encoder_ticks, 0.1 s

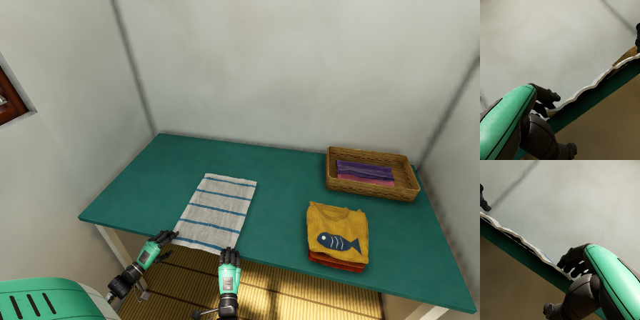R joints 5 20 -11 126 3 -13 13, 572 -122 781, 81 27 -53, 50 16 85, 60, tips 15 11 124, 21 85 125, 4 86 125, -12 83 122, -27 85 109. L joints 6 22 -14 126 -12 -13 28, 572 114 781, 81 -26 -53, -50 17 -85, 70, tips 15 -10 125, 21 -103 125, 4 -87 125, -13 -83 121, -26 -82 111. Torso joints 106. Base. Camera 146 -350 1651, 74 26 -62, 31 -95 -4
2107,2271,1921,3479,2081,1906,2199,60,15,11,124,21,85,125,4,86,125,-12,83,122,-27,85,109,2120,2293,1887,3476,1911,1898,2372,70,15,-10,125,21,-103,125,4,-87,125,-13,-83,121,-26,-82,111,106,0,0,2048

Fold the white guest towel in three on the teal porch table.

2114,2271,1919,3479,2082,1898,2199,51,15,15,124,21,80,125,4,81,125,-12,78,122,-27,81,109,2125,2294,1885,3476,1913,1893,2372,65,15,-13,125,21,-104,125,4,-82,125,-13,-78,121,-27,-81,109,106,0,0,2048
